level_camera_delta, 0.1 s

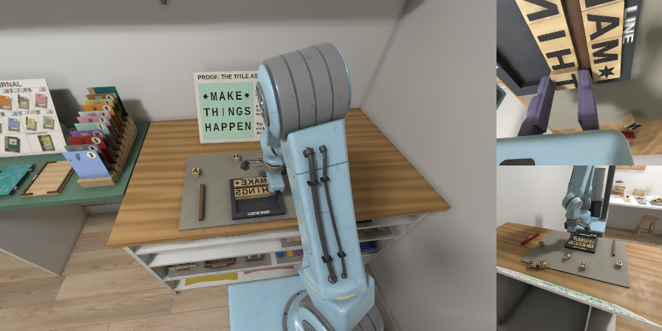R 80 570 453, 0 100 1, -12 -1 99, 29. Camera 620, 0 72 69, 100 0 0

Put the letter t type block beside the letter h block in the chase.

R499505503500500500471
